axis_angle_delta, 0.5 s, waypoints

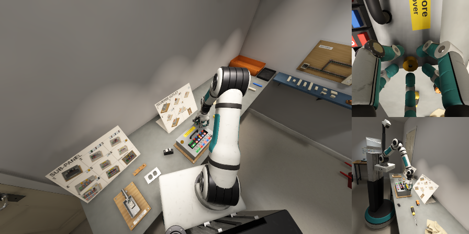R 541 -176 117, 0 0 -100, 87 -50 0, 43, tips 0 -30 147, 28 -9 147, 17 24 147, -17 24 147, -28 -9 147. Base. Camera 17 168 921, 62 -15 -77, -23 -97 0

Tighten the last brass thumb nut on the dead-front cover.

position: 0.0 -0.1 0.1; rotation: 0.00 0.00 1.00 59.1; gripper: 4.3; thumb: 0.0 0.0 -0.1; index: 0.0 0.0 0.0; middle: 0.0 0.0 0.0; ring: 0.0 0.1 0.0; little: 0.0 0.0 0.0
base: 0.0 0.0 0.0
